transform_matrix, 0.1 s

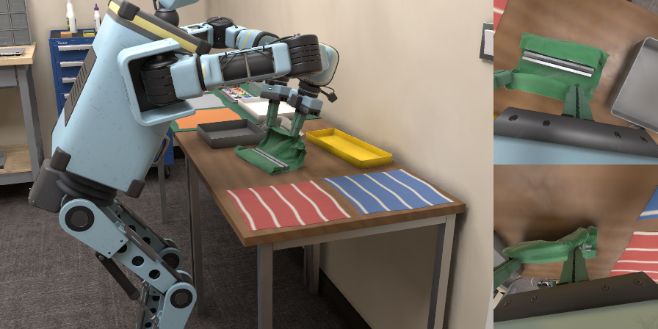R 486 -56 884, -31 4 -95, 22 -97 -12, 2. L 456 75 884, -25 -17 -95, -21 97 -12, 2. Base. Camera -146 -1612 1381, 28 90 -34, 95 -30 -1
right matrix: 0.924 0.219 -0.312 0.486 0.244 -0.969 0.043 -0.056 -0.293 -0.116 -0.949 0.884; gripper: 0.002
left matrix: -0.945 -0.211 -0.251 0.456 -0.171 0.970 -0.172 0.075 0.280 -0.119 -0.953 0.884; gripper: 0.002
base: 0.000 0.000 0.000

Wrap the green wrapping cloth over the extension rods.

right matrix: 0.906 0.222 -0.360 0.523 0.248 -0.968 0.027 -0.049 -0.343 -0.114 -0.933 0.869
left matrix: -0.930 -0.211 -0.303 0.493 -0.162 0.971 -0.177 0.082 0.331 -0.116 -0.936 0.869; gripper: 0.005
